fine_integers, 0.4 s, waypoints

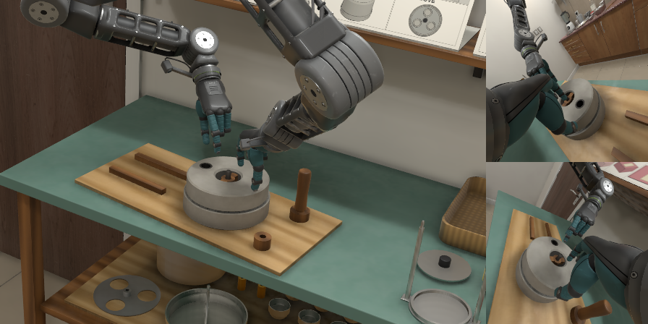R 305 -204 131, 12 13 -99, 54 83 17, 43, tips 16 9 125, 16 91 126, 6 44 66, -10 42 58. L 361 -60 132, -8 -16 -98, 54 82 -18, 34, tips 15 -17 124, 15 -88 125, 6 -44 69, -10 -41 61. Base. Camera -950 -1010 927, 74 49 -46, 58 -81 8
30507,-20370,13059,8724,29274,2367,4340,1582,894,12459,1613,9091,12554,639,4378,6589,-989,4215,5813,36117,-6034,13193,-8776,-29698,2801,3398,1525,-1686,12404,1500,-8779,12542,609,-4390,6875,-1005,-4100,6126,0,0,0

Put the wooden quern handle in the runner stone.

34839,-23885,15815,6330,30144,1608,4080,1527,895,12455,1538,8435,12552,638,4387,7285,-989,4094,6488,35199,-752,14265,-5445,-30372,4307,4048,1529,-807,12397,1501,-8522,12501,609,-4384,7416,-1006,-4032,6553,-5,1,2
